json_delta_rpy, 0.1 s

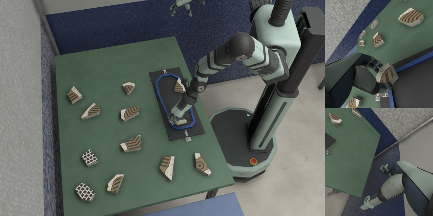R 459 -219 212, -1 0 -100, 100 0 -1, 81, tips 13 -10 103, 18 89 104, 3 90 105, -11 90 102. L 453 330 69, 0 -1 -100, -73 -69 0, 37, tips 13 -12 105, 20 -64 105, 5 -60 105, -8 -36 47. Base. Camera 470 1067 1178, 4 -58 -81, -100 -7 0

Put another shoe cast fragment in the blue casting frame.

{"right": {"position": {"x": -0.1, "y": -0.4, "z": 0.0}}, "left": {"position": {"x": -2.2, "y": -4.4, "z": -4.1}, "grip": 0.28}}
